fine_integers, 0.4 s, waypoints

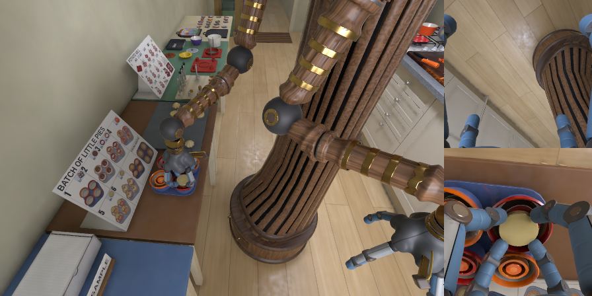R 553 21 61, 0 0 -100, 91 41 0, 50, tips 0 -34 179, 36 0 178, 0 36 178, -35 0 178. L 110 590 223, 0 0 -100, 97 -25 0, 195, tips 0 110 179, 110 0 179, 0 -110 179, -110 0 179. Base. Camera 580 623 841, -23 -66 -72, -94 34 -1
55299,2096,6097,-17001,-26415,-10,5044,0,-3428,17866,3603,4,17830,-25,3576,17832,-3490,-12,17795,10963,58970,22280,24827,19217,27,19540,0,10970,17886,10981,0,17879,-1,-10982,17880,-10983,0,17879,0,0,0

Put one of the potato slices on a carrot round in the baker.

55312,2168,6907,-17005,-26425,37,5478,0,-3710,17903,3876,5,17880,-39,3849,17881,-3771,-14,17832,10975,58920,22302,24928,19026,79,19540,0,10970,17885,10981,0,17879,-1,-10982,17880,-10983,0,17879,-18,51,2
